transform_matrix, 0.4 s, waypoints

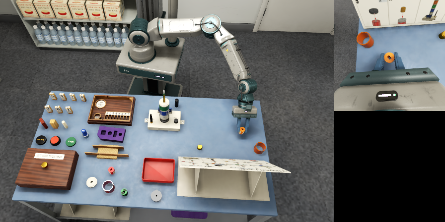R 415 622 61, 60 13 -79, 21 -98 0, 27. Base. Camera 1119 402 1234, -52 -12 -84, -23 97 0
matrix: 0.769 0.206 0.605 0.415 0.163 -0.979 0.126 0.622 0.618 0.002 -0.786 0.061; gripper: 0.027
base: 0.000 0.000 0.000

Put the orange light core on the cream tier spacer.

matrix: 0.697 0.470 0.541 0.418 0.377 -0.882 0.281 0.496 0.610 0.008 -0.793 0.159; gripper: 0.000
